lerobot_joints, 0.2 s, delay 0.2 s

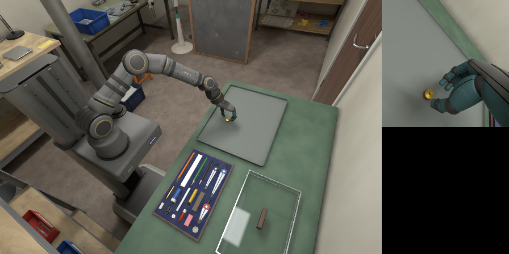R joints -83 59 -36 81 -7 30 73, 412 420 42, 0 -1 -100, 100 0 0, 28, tips 13 19 105, 18 60 106, 3 60 105. Torso joints 567. Base. Camera 633 -188 799, -37 49 -79, 87 49 -11
{"j1.pos": -83.2, "j2.pos": 59.2, "j3.pos": -36.0, "j4.pos": 81.2, "j5.pos": -6.8, "j6.pos": 29.5, "j7.pos": 72.5, "grip.pos": 34, "thumb_x.pos": 12.5, "thumb_y.pos": 19.4, "thumb_z.pos": 104.7, "index_x.pos": 18.2, "index_y.pos": 59.6, "index_z.pos": 105.5, "middle_x.pos": 3.0, "middle_y.pos": 59.8, "middle_z.pos": 105.4, "t1.pos": 567.4, "forward.pos": 0.0, "left.pos": 0.0, "turn_left.pos": 0.0}

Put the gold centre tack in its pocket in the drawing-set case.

{"j1.pos": -83.0, "j2.pos": 61.0, "j3.pos": -35.7, "j4.pos": 79.2, "j5.pos": -6.5, "j6.pos": 29.7, "j7.pos": 73.2, "grip.pos": 35, "thumb_x.pos": 12.6, "thumb_y.pos": 19.2, "thumb_z.pos": 104.7, "index_x.pos": 18.1, "index_y.pos": 59.7, "index_z.pos": 105.5, "middle_x.pos": 3.1, "middle_y.pos": 59.9, "middle_z.pos": 105.3, "t1.pos": 567.4, "forward.pos": 0.0, "left.pos": 0.0, "turn_left.pos": 0.0}
